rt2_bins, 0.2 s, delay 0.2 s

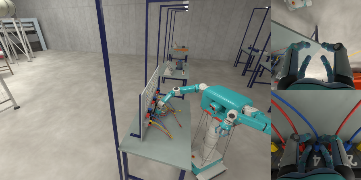R 601 -411 73, 16 -15 -98, 99 4 15, 34, tips 0 -25 123, 15 0 119, 0 22 122, -25 0 123. L 378 267 319, 20 -5 -98, -54 83 -15, 44, tips 0 28 123, 29 0 123, 0 -29 123, -29 0 123. Base. Camera 1360 758 1230, -32 -81 -48, -92 38 -2

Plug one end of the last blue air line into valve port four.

0 128 128 128 128 128 128 179 128 128 128 115 128 127 128 124 127 128 128 128 128 128 128 128 128 128 166 128 128 128 128 128 128 128 128 128 128 128 128 128 128 128
